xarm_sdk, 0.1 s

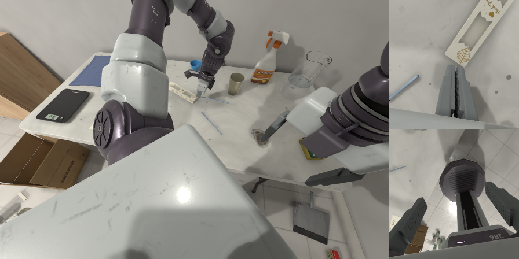R 307 25 277, 0 0 -100, 0 -100 0, 104. L 388 466 43, -14 21 -97, 78 62 2, 3. Camera 92 58 542, 29 43 -86, 83 -56 0
right.set_servo_cartesian([307.1, 25.1, 277.2, 180.0, 0.1, 0.0])
right.set_gripper_position(850)
left.set_servo_cartesian([387.7, 466.0, 42.6, 179.1, -14.6, 128.7])
left.set_gripper_position(22)

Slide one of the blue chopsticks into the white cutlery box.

right.set_servo_cartesian([307.3, 25.7, 277.1, 180.0, 0.0, 0.0])
left.set_servo_cartesian([383.6, 521.4, 51.3, 178.4, -16.9, 124.4])
left.set_gripper_position(1)
